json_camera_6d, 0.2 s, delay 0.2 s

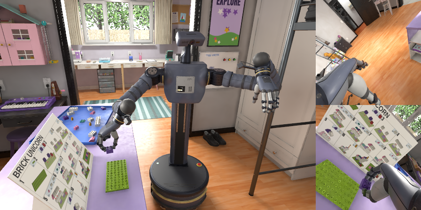R -234 205 889, 0 93 37, -95 11 -29, 26, tips 14 26 124, 23 67 125, 6 66 125, -10 43 56, -22 42 51. L 474 2 860, 0 93 36, 5 -36 93, 96, tips 15 12 123, 21 -106 124, 4 -106 125, -13 -107 122, -28 -104 102. Base. Camera 614, 0 -93 -36
{"right": {"position": [-0.234, 0.205, 0.889], "rotation": [0.311, 0.352, -0.883, -0.950, 0.115, -0.289], "gripper": 0.026, "thumb": [0.014, 0.026, 0.124], "index": [0.023, 0.067, 0.125], "middle": [0.006, 0.066, 0.125], "ring": [-0.010, 0.043, 0.056], "little": [-0.022, 0.042, 0.051]}, "left": {"position": [0.474, 0.002, 0.860], "rotation": [-0.999, -0.023, 0.047, 0.052, -0.362, 0.931], "gripper": 0.096, "thumb": [0.015, 0.012, 0.123], "index": [0.021, -0.106, 0.124], "middle": [0.004, -0.106, 0.125], "ring": [-0.013, -0.107, 0.122], "little": [-0.028, -0.104, 0.102]}, "base": [0.000, 0.000, 0.000]}

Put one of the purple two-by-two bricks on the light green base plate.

{"right": {"position": [-0.193, 0.251, 0.811], "rotation": [0.272, 0.347, -0.897, -0.962, 0.100, -0.253], "gripper": 0.011, "thumb": [0.016, 0.051, 0.116], "index": [0.022, 0.054, 0.121], "middle": [0.005, 0.054, 0.120], "ring": [-0.010, 0.043, 0.056], "little": [-0.021, 0.042, 0.051]}, "left": {"position": [0.473, 0.002, 0.860], "rotation": [-0.999, -0.024, 0.047, 0.053, -0.362, 0.931], "gripper": 0.096, "thumb": [0.015, 0.012, 0.123], "index": [0.021, -0.106, 0.124], "middle": [0.004, -0.106, 0.125], "ring": [-0.013, -0.107, 0.122], "little": [-0.028, -0.104, 0.102]}, "base": [0.000, 0.000, 0.000]}
